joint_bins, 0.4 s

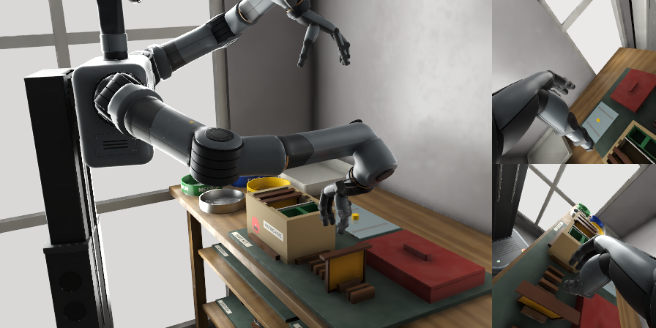R joints 48 61 -47 83 117 -83 -86, 547 -240 159, -3 9 -100, -32 94 10, 32, tips 17 23 124, 26 71 125, 6 71 125, -13 40 67. L joints 102 45 -58 80 -107 94 -126, 580 -10 519, 0 0 -100, -100 0 0, 96, tips 17 13 122, 29 -106 123, 6 -107 125, -18 -107 121. Torso joints 789. Base. Camera 218 -1350 659, 11 95 -29, 99 -12 -4

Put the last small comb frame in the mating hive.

129 121 129 94 123 115 105 86 128 128 128 128 128 128 128 128 128 128 128 128 128 128 128 128 128 128 128 255 128 128 128 128 128 128 128 128 128 128 128 128 128 128 128 128
